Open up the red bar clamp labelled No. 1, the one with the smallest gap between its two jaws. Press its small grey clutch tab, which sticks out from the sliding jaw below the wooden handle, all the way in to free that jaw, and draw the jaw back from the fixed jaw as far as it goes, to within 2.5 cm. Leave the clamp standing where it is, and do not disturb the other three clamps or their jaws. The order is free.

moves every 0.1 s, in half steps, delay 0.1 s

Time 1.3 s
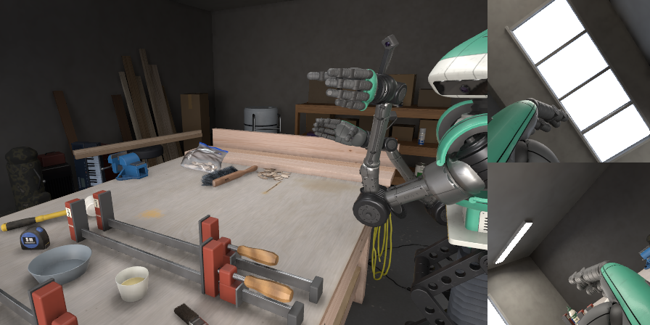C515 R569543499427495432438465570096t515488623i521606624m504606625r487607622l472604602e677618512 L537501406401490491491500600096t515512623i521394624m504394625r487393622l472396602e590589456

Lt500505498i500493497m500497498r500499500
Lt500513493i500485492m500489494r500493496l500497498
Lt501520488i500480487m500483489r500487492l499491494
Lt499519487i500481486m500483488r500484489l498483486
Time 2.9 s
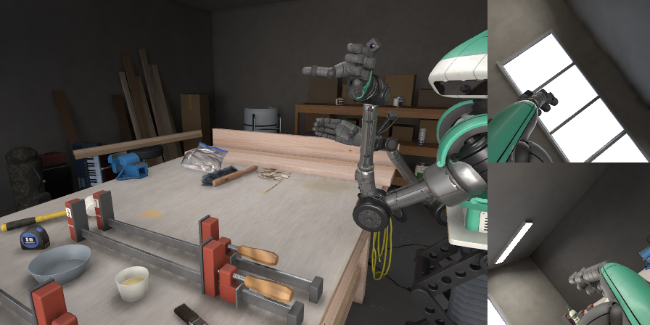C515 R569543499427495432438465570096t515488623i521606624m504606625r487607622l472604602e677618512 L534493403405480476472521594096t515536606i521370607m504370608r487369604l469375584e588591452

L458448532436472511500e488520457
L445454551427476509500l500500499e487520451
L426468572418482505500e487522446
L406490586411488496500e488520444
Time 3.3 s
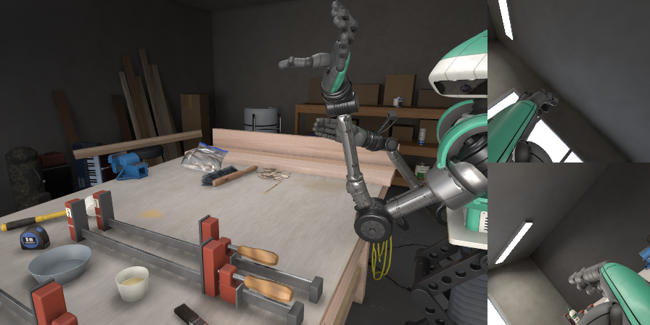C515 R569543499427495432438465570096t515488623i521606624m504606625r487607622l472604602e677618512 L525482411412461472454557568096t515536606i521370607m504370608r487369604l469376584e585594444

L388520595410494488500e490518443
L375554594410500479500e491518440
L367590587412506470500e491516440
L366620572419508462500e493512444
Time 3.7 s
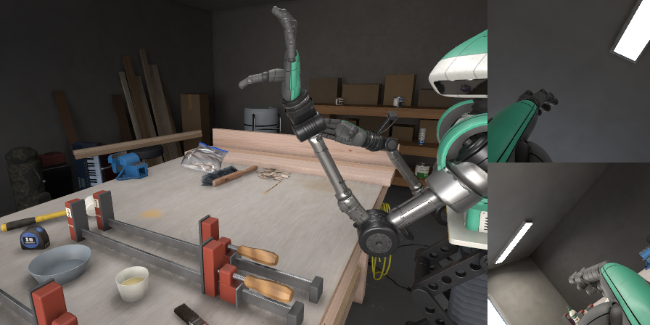C515 R569543499427495432438465570096t515488623i521606624m504606625r487607622l472604602e677618512 L505485428410458491457587524096t515536606i521370607m504370608r487369604l469375583e583598433

L372642553427510455500e495510449
L386654531433510450500e497506453
L405658511444510449500e497504457
L425650497454508451500e498502463
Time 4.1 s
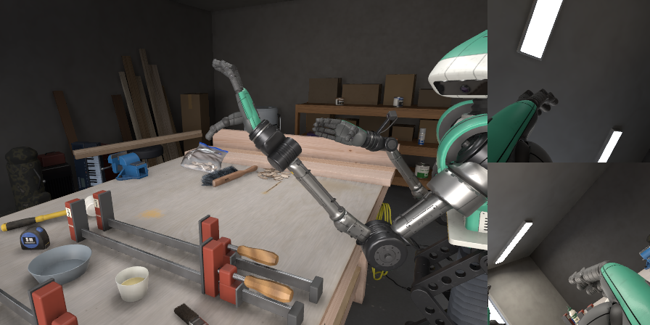C515 R569543499427495432438465570096t515488623i521606624m504606625r487607622l472604602e677618512 L476518441401493513490595471096t515536606i521370607m504370608r487369604l469375583e582600421

R500500500 L444634485463506456500e499502470
L462608481472504465500e499500476
L476578483481502474500
L488546488489500483500
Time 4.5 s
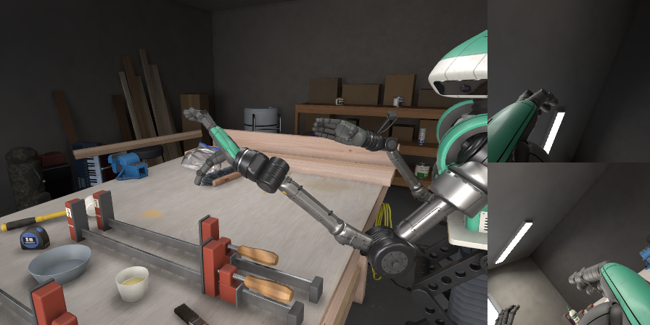C515 R569543499427495432438465570096t515488623i521606624m504606625r487607622l472604602e677618512 L465544438404525514514585448096t515536606i521370607m504370608r487369604l469375583e581600415

L496518495
hold
hold
hold
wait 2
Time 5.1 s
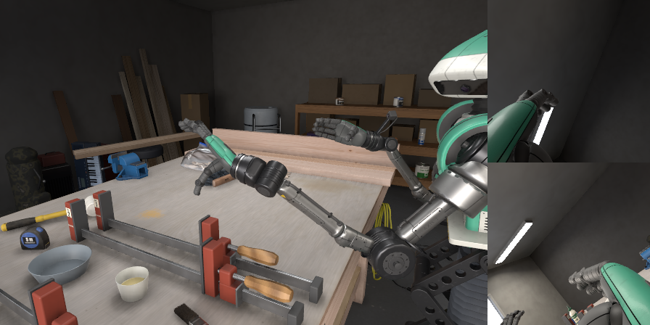C515 R569543499427495432438465570096t515488623i521606624m504606625r487607622l472604602e677618512 L464549437406530513518582446096t515536606i521370607m504370608r487369604l469375583e581600413

hold
L502498499
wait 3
L512514516492494493500t500496505i500505505m500505505r500505504l501503505
L526530534483486484500
L542548553475476477500t500496504r500505504e532524547
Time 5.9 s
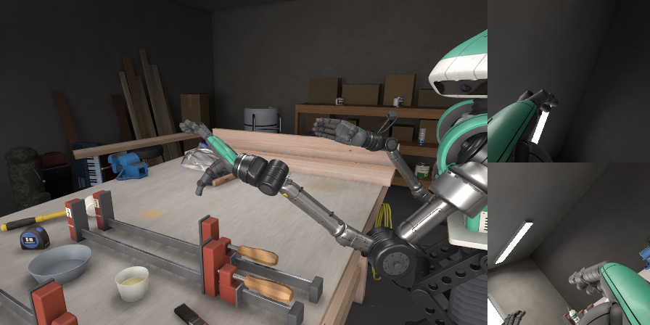C515 R569543499427495432438465570096t515488623i521606624m504606625r487607622l472604602e677618512 L466551439406534510523580444096t515534609i521372609m504372610r487371606l469376585e582601414

L548558561471470472500t500497501i500501501m500501500r500502502l501502503e535524539
L552568561467468469500t500492504i500504502m500502500e534520533
L551572560465466468500t500499500i500501500m500501500e524510526
L550578556465466468500t500498501i500504502m500502501e511504514
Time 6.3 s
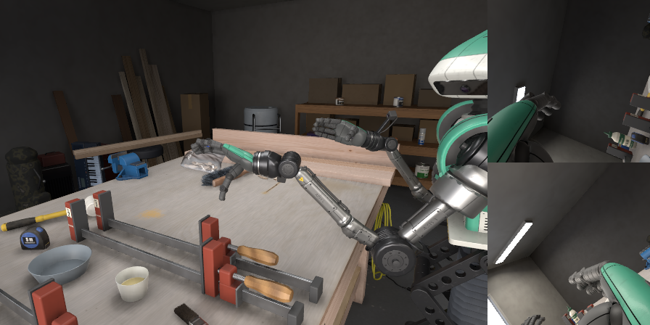C515 R569543499427495432438465570096t515488623i521606624m504606625r487607622l472604602e677618512 L476564450415551483549560437096t515528613i521377612m504375612r487375609l471379589e589605423

L546582553465466468500t500496503i500504503m500503502e496498502
L540586545466466467500t500493504i500505503e481488494
L533590535466466467500e470480493
L520590519468468471500t500506497i500495497m500497499e465474493
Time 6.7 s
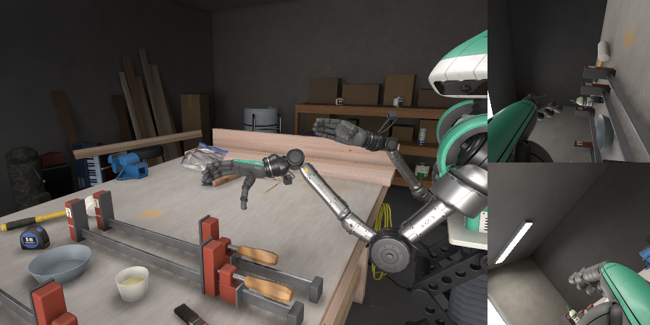C515 R569543499427495432438465570096t515488623i521606624m504606625r487607622l472604602e677618512 L485579459433559455571535439096t515525615i521381615m504378614r487375609l471379589e589605424

L508584503472472474500e464474495
L497566490479478479500e474478502
L493548486485484483500
L495522489
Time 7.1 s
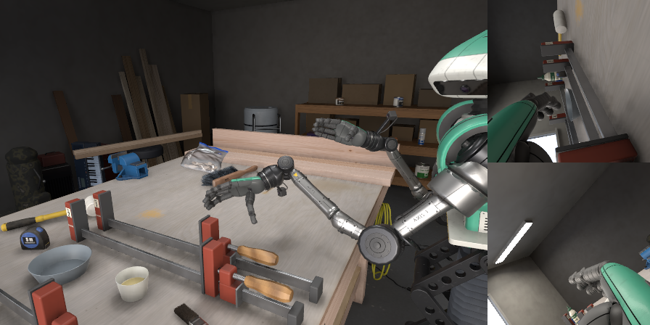C515 R569543499427495432438465570096t515488623i521606624m504606625r487607622l472604602e677618512 L488598460457558430587507452096t515530612i521376612m504375613r487375609l471379589e583600423

L498506496498498496500
L502500499
hold
L499504498t500497501i500503502m500503502r500503502l501502502
L495526485t500495503i500505504m500505504r500505504l501504504
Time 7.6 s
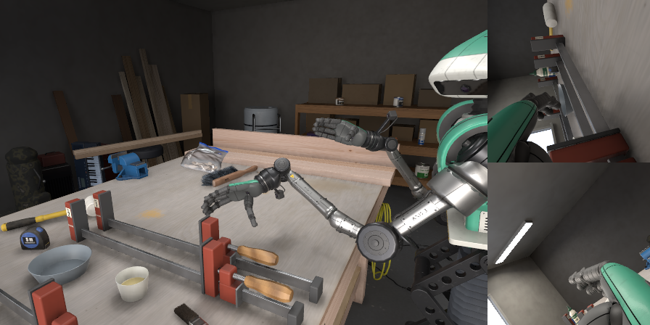C515 R569543499427495432438465570096t515488623i521606624m504606625r487607622l472604602e677618512 L487599459460557428589504454096t515531612i521376612m504375613r487375609l471379589e582599424

L492548470500502500500
L487556460i500505504m500504504r500504504l501504503
L483550457i500505504m500505504r500505504l500504503
L484538463i500505504m500505504r500505504l500504503
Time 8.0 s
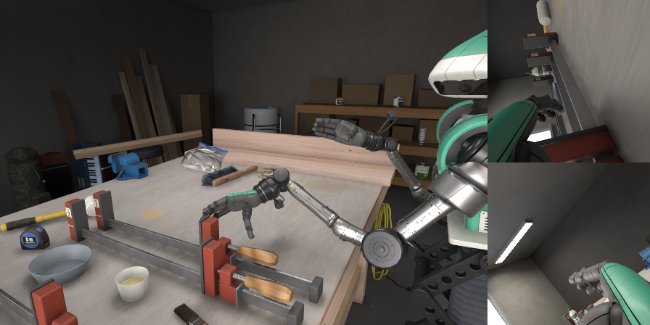C515 R569543499427495432438465570096t515488623i521606624m504606625r487607622l472604602e677618512 L486606455460557428588503453096t515527615i521380616m504380617r487379613l472383592e584602420

L487526473t500498501i500506503m500506503r500507504l500502503
Lt500497502i500508504m500506503r500507504l500503503
L497502495t500496503i500507504m500506503r500506503l500506505
Lt500496503m500505503r500506503l499500500
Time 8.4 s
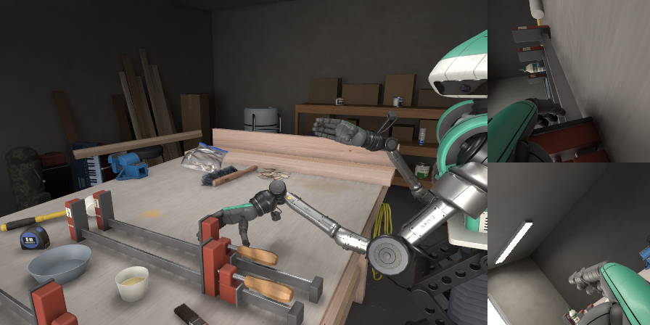C515 R569543499427495432438465570096t515488623i521606624m504606625r487607622l472604602e677618512 L483613448460557429588503453096t515524616i521388620m504387621r488387618l472387595e585603416

L501500497500500500500t500495503i500505503m500504503r500505502l500499499
Li500507502m500505502r500505501
Lt500493503m500505501r500504501
Lt500499500i500502501m500506500r500506500
